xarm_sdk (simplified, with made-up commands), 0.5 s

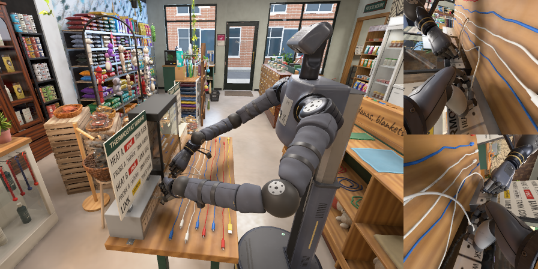R 629 82 924, 66 0 -75, 0 100 0, 0, tips 19 35 106, 19 58 108, 7 43 65, -10 41 58, -21 40 53. L 629 256 925, 66 0 -75, 1 100 0, 0, tips 18 -35 106, 20 -57 108, 7 -43 65, -10 -41 58, -21 -40 53. Base. Camera 388 901 1526, 10 -91 -41, -99 -11 0
right.set_servo_cartesian([628.8, 81.5, 924.3, -179.6, 41.1, -179.8])
right.set_gripper_position(1)
right.move_thumb(18.6, 35.4, 106.3)
right.move_index(18.9, 57.7, 107.9)
right.move_middle(6.7, 43.3, 65.4)
right.move_ring(-9.5, 40.7, 57.7)
right.move_little(-21.2, 40.2, 52.6)
left.set_servo_cartesian([629.4, 256.2, 925.1, 180.0, 41.1, 179.6])
left.set_gripper_position(0)
left.move_thumb(18.3, -35.3, 105.6)
left.move_index(20.0, -56.7, 108.1)
left.move_middle(6.7, -43.3, 65.4)
left.move_ring(-9.7, -40.7, 58.2)
left.move_little(-21.1, -39.8, 52.6)
base.move(0.0, 0.0, 0.0)

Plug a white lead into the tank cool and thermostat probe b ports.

right.set_servo_cartesian([637.1, 79.6, 923.2, -179.6, 41.2, -180.0])
right.set_gripper_position(0)
right.move_thumb(20.7, 56.2, 92.8)
right.move_index(23.1, 37.9, 94.2)
right.move_middle(6.7, 44.7, 62.6)
right.move_ring(-10.3, 42.8, 56.0)
right.move_little(-21.1, 41.0, 51.7)
left.set_servo_cartesian([635.6, 256.7, 925.6, 180.0, 41.2, 179.6])
left.move_thumb(20.6, -54.6, 93.8)
left.move_index(23.2, -38.6, 94.5)
left.move_middle(6.7, -44.4, 63.3)
left.move_ring(-10.2, -41.9, 56.4)
left.move_little(-21.0, -40.8, 51.1)
